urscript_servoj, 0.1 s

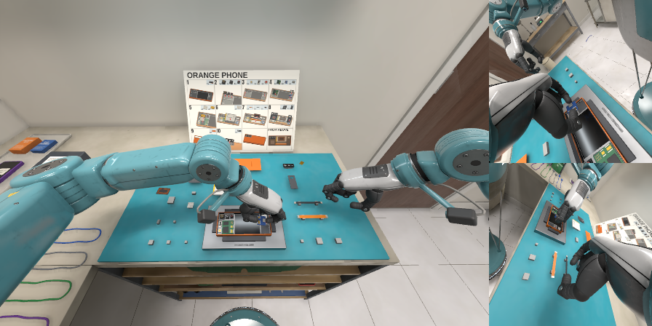R joints 32 67 -16 130 91 -75 -20, 385 -244 96, 0 0 -100, 41 91 0, 14, tips 18 27 106, 18 67 108, 6 43 74. L joints 79 23 -79 116 77 -64 -2, 357 -43 61, -3 2 -100, 3 100 1, 8, tips 18 -31 106, 18 -63 108, 7 -44 66. Torso joints 260. Base. Head 0 46. Camera 168 0 466, 70 0 -72, 0 -100 0
servoj([0.5580, 1.1709, -0.2789, 2.2737, 1.5843, -1.3012, -0.3404]) # right
rq_move(219) # right
set_thumb([0.018, 0.027, 0.106]) # right
set_index([0.018, 0.067, 0.108]) # right
set_middle([0.006, 0.043, 0.074]) # right
servoj([1.3837, 0.4039, -1.3763, 2.0299, 1.3433, -1.1255, -0.0292]) # left
rq_move(235) # left
set_thumb([0.018, -0.031, 0.106]) # left
set_index([0.018, -0.063, 0.108]) # left
set_middle([0.007, -0.044, 0.066]) # left
set_torso([0.260])
set_base([0.000, 0.000, 0.0000])
set_head([-0.0002, 0.8002])

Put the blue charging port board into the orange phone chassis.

servoj([0.5567, 1.1700, -0.2796, 2.2729, 1.5830, -1.3002, -0.3414]) # right
rq_move(218) # right
set_index([0.018, 0.066, 0.108]) # right
set_middle([0.007, 0.043, 0.073]) # right
servoj([1.3343, 0.3865, -1.4161, 2.0505, 1.2095, -1.0954, 0.0892]) # left
rq_move(245) # left
set_thumb([0.018, -0.033, 0.106]) # left
set_index([0.019, -0.059, 0.107]) # left
